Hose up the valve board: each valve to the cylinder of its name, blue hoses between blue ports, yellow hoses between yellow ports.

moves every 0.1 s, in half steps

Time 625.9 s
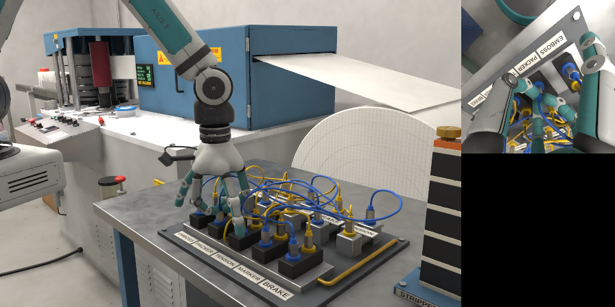C516 R493581431501600500577499564010t500489632i597468640m509511633r491511633l403468640e427441425

R498500501500500500500t500517486i498500501r512485487
R500498500
Rt500517485l502501501
R498500501t500509493i504499498m493493493r507493493l497499498
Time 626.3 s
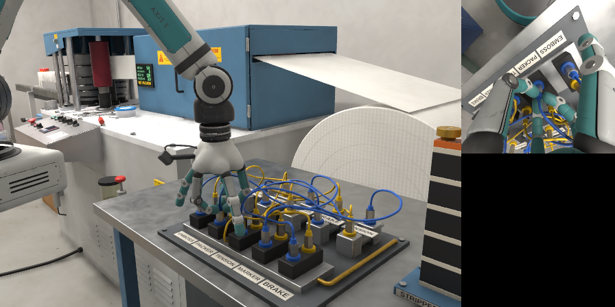C516 R493580431501600500577499564009t500489633i595469642m510510634r491510634l404469642e426441425

Rt500488505i510497494m504509504r495509504l490497493
Rt500473509i513496491m513521508r486522508l488496491
Rt500470509i512496491m516525509r484525509l488496491
Ri509497492m513519506r488518506l491497492
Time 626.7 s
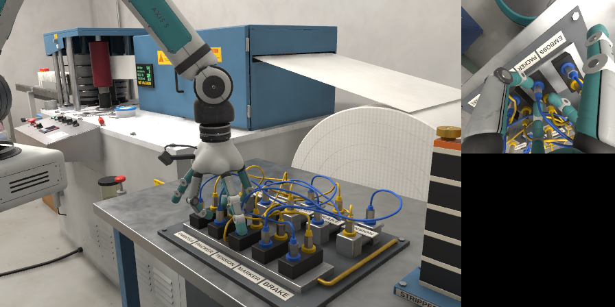C516 R493581431501600500577499564047t500468641i607465634m518525641r481525641l393465634e426441425

Rt500492501
Ri503499497m503505501r499502501
Rl496499496
Rt500499501l496499496
